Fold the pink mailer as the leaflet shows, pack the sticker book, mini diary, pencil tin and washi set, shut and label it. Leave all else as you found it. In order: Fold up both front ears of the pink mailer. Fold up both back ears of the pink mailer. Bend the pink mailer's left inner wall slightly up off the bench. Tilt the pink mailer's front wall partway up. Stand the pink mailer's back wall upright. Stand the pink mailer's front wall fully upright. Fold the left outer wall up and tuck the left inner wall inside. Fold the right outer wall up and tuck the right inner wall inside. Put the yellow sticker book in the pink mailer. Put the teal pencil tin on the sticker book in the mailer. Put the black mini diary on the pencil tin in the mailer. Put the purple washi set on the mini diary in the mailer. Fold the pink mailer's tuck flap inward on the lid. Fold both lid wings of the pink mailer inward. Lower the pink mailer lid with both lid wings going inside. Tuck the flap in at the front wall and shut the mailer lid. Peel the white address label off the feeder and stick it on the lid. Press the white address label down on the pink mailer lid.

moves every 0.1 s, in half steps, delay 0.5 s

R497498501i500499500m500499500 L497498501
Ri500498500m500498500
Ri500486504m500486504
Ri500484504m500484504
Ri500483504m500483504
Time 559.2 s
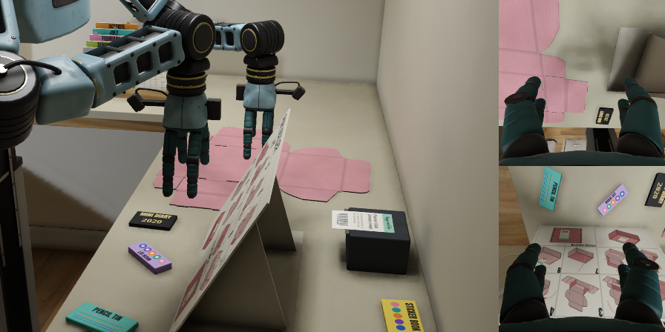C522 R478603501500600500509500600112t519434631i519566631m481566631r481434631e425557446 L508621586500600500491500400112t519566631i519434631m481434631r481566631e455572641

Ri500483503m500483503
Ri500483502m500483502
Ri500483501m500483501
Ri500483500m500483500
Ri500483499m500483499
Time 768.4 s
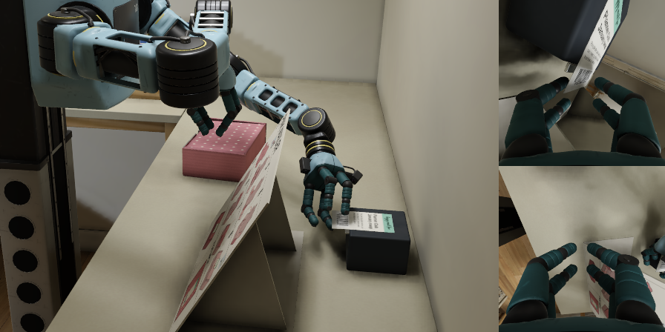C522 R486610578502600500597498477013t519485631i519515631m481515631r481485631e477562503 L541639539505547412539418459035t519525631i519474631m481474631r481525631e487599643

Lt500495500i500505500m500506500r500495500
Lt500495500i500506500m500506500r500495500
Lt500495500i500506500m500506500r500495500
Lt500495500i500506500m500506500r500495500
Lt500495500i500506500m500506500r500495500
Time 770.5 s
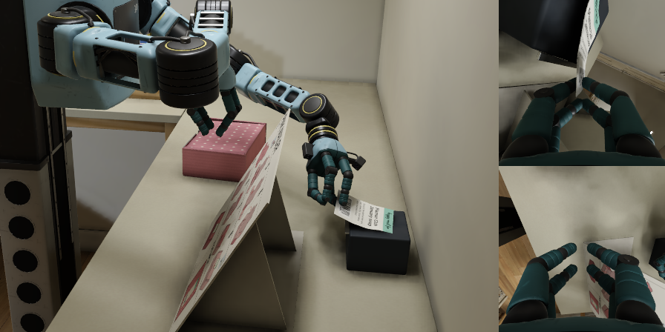C522 R485610578502600500597498477013t519485631i519515631m481515631r481485631e477562503 L543629539505547412539418459000t519506630i519495631m481496631r481506630e490596645

L476428505
L478450506
hold
hold
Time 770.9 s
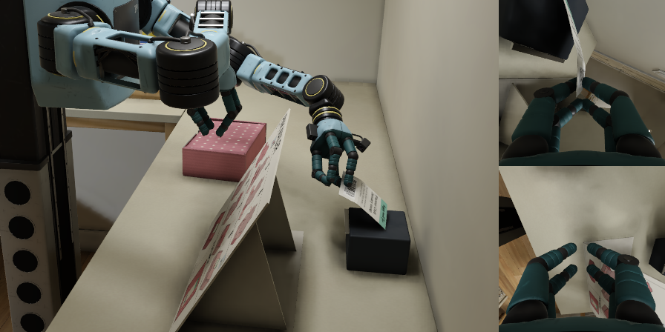C522 R486610578502600500597498477013t519485631i519515631m481515631r481485631e477562503 L544618538506547412539418459000t519506630i519495631m481496631r481506630e493592647

hold
hold
L483498528500502500500
L470500559500504500500
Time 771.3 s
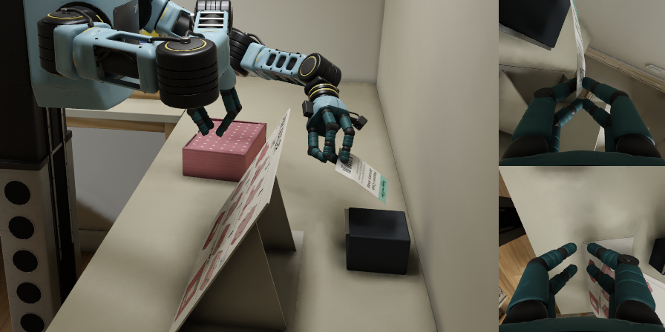C522 R485610578502600500597498477013t519485631i519515631m481515631r481485631e477562503 L541609539506547412539418459000t519506630i519495631m481496631r481506630e495589651

L451504597500506500500
L437506623500508500500e483524632
L427506641500510500500e471520647
L422508649500512500500e456516649
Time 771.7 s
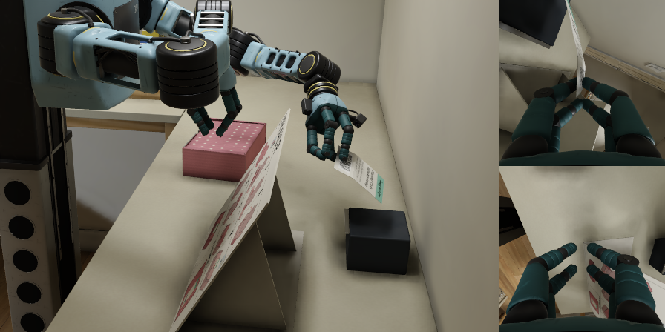C522 R486610578502600500597498477013t519485631i519515631m481515631r481485631e477562503 L541609539505547412539418459000t519506630i519495631m481496631r481506630e495589651

L421508651499514502500e440512646
L418508652499514502500
L418508652499514502500
L418508652502514501500
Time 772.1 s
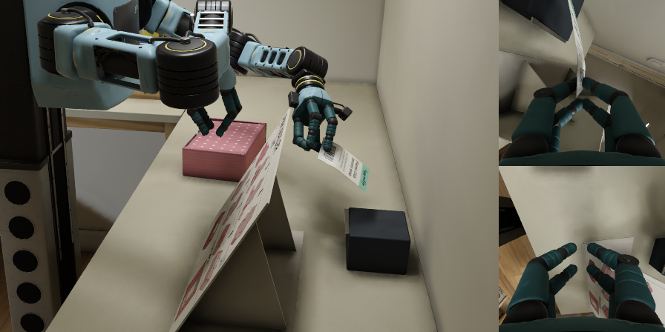C522 R486610578502600500597498477013t519485631i519515631m481515631r481485631e477562503 L532609557503547412537417457000t519506630i519495631m481496631r481506630e493593672

L418510652502514501500
R501502503 L419508650502512501500
R517510512500502500500 L421508646499512502500
R536522522500506500500 L424506639499512502500
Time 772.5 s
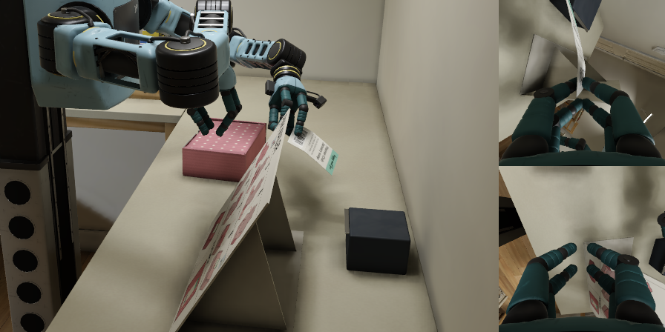C522 R486610578502600500597498477013t519485631i519515631m481515631r481485631e477562502 L520611581498546411535417456000t519506630i519495631m481496631r481506630e482594696

R561538535500508500500 L434506620500512500500
R580548546500510500500 L447504595500510500500
R590556553501510498500 L466502562
R592556554501510498500
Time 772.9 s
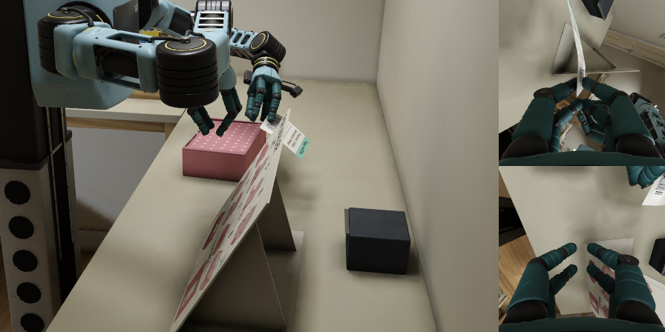C522 R486610578502600500597498477013t519485631i519515631m481515631r481485631e477562503 L509612603493547412532418454000t519506630i519495631m481496631r481506630e470590711

R580550546502510496500
R565538537502508496500
R541524522
hold
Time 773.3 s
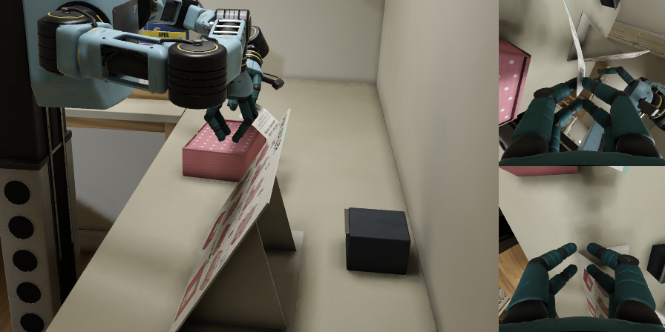C522 R496616584501600499596499473014t519485631i519515631m481515631r481485631e481564508 L499613622489547412530417452000t519506630i519495631m481496631r481506630e454578725

hold
hold
hold
hold
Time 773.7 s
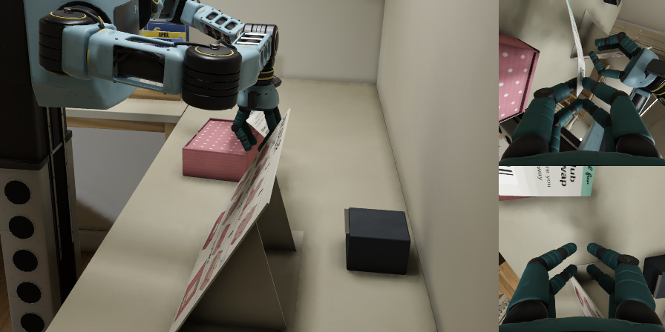C522 R509624592501600499595499468014t519485631i519515631m481515631r481485631e486568519 L497613625488547412530417452000t519506630i519495631m481496631r481506630e451574726

hold
R497500497 L497500497
hold
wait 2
R499498497
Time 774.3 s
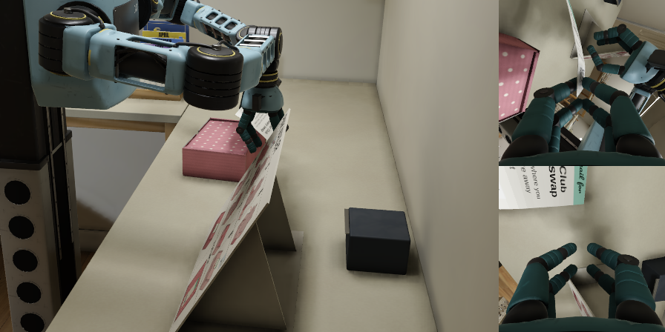C522 R511625593502600500594498467014t519485631i519515631m481515631r481485631e486569520 L497613625488547412530417452000t519506630i519495631m481496631r481506630e451574726

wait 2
B497503502
B488511509
B476521517
B466529524
B463532526
B467529524
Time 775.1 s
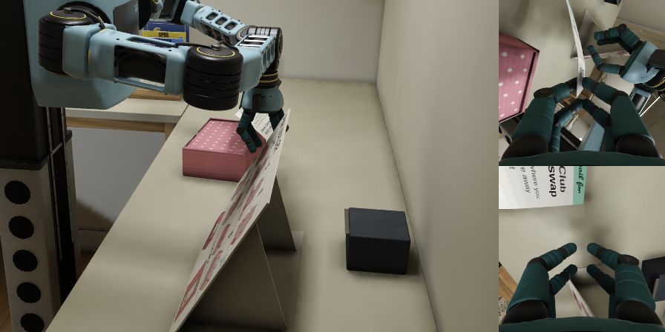C522 R511625592502600500595498467014t519485631i519515631m481515631r481485631e486569520 L497613624488547412530417452000t519506630i519495631m481496631r481506630e450574727

B476521518
B488510509
hold
hold
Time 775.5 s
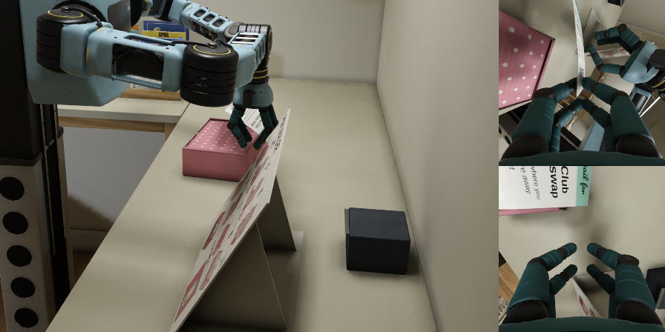C522 R503625604502600500596499472014t519485631i519515631m481515631r481485631e482568531 L488613636491547412532418453000t519506630i519495631m481496631r481506630e437574737

hold
hold
L491498505
hold
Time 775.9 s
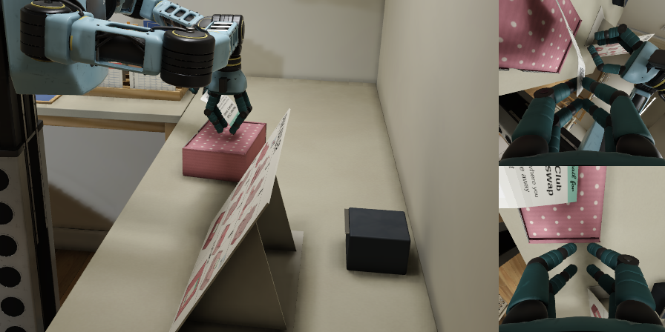C522 R491625622502600499597498477014t519485631i519515631m481515631r481485631e475569546 L475613653497546411534417456000t519506630i519495631m481496631r481506630e420575748

hold
hold
R503504519 L503524499500502500500
R507508544 L506546501502502501500
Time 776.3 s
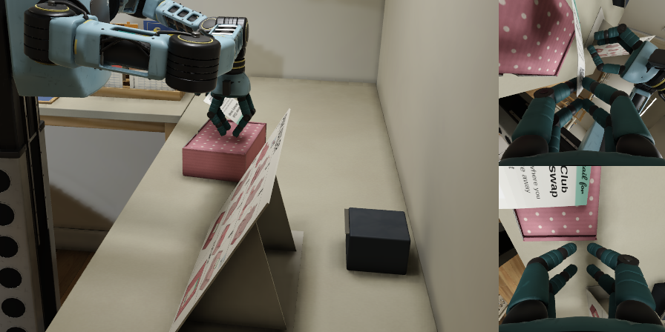C522 R493625620502600500597498477014t519485631i519515631m481515631r481485631e476569545 L476613651496547412534417455000t519506630i519495631m481496631r481506630e420574748

R513514571 L508562501
R518520589500502500500 L506564501502502501500
R521524597 L500564500
R520528598 L493562501502500501500
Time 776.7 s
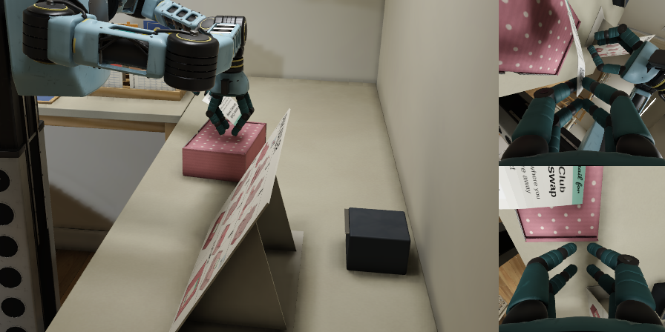C522 R493625620502600500597498477014t519485631i519515631m481515631r481485631e476569546 L477614651496547412534417455000t519506630i519495631m481496631r481506630e420575748

R516542583 L491552500504500511500
R512556562503500499500 L492538499506500520500
R506560536 L496524498
R504554517 L497510497503500512500
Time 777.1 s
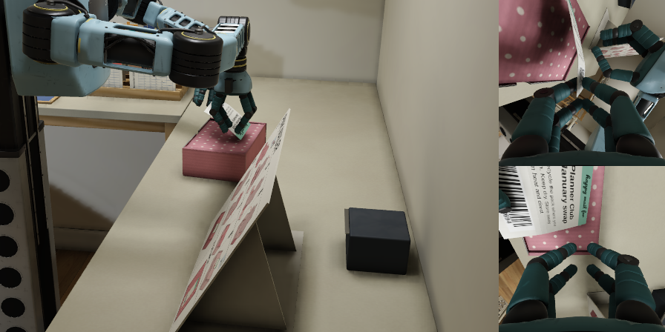C522 R495627630501600499597498477014t519485631i519515631m481515631r481485631e477570555 L478622651495547412534418454000t519506630i519495631m481496631r481506630e422579746

R500534504
hold
R498516499
hold
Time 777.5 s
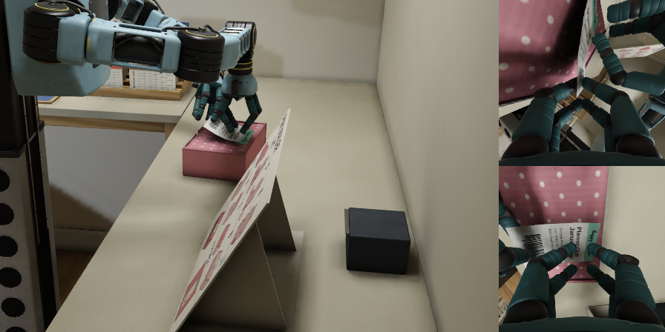C522 R498635645501600499597499476014t519485631i519515631m481515631r481485631e477574572 L477631652491548413539421453000t519506630i519495631m481496631r481506630e423585744

Rm500500501
Rt500499500i500502501 Lt500487494i501522487
Lt500494497i500512494m500511494r500489495
Lt499500500i500499500m500499500r500499500
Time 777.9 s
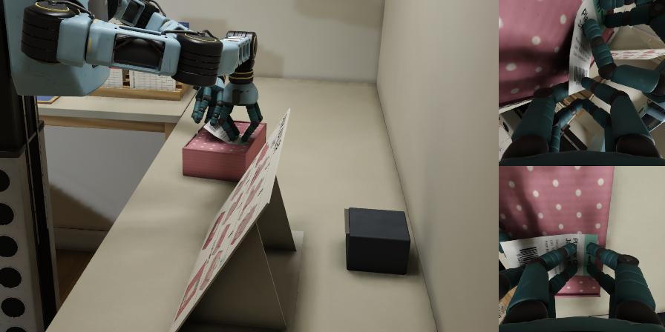C522 R499638646502600500597498476012t519485631i519514630m481515630r481485631e476575574 L477632652490548413542423452000t519506630i519494631m481496631r481506630e424585744

Ri500503502m500500502 Lt500502500i500498500m500498500r500502500
Lt500504500i500496500m500496500r500504500
R498516499501502503500t500502500i500498500m500498500r500503499 Lt500510501i500491500m500490500r500509500
Rt500505498i500493497m500493497r500509497 Lt500510501i500489500
